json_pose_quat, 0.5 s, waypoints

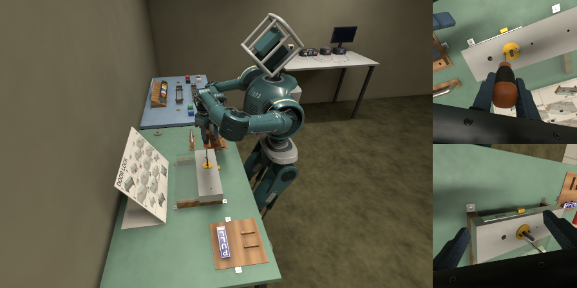R 275 -10 172, 0 53 -85, -31 81 50, 110. L 366 99 263, 0 -1 -100, 55 84 -1, 28. Base. Camera 429 1019 887, -10 -80 -59, -99 13 -1
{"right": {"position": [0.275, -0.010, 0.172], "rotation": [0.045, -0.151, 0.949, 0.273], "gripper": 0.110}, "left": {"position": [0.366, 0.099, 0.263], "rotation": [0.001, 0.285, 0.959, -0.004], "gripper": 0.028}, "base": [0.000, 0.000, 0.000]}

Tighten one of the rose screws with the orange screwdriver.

{"right": {"position": [0.276, -0.010, 0.172]}, "left": {"position": [0.366, 0.100, 0.259], "rotation": [0.000, 0.770, 0.638, 0.002], "gripper": 0.000}}
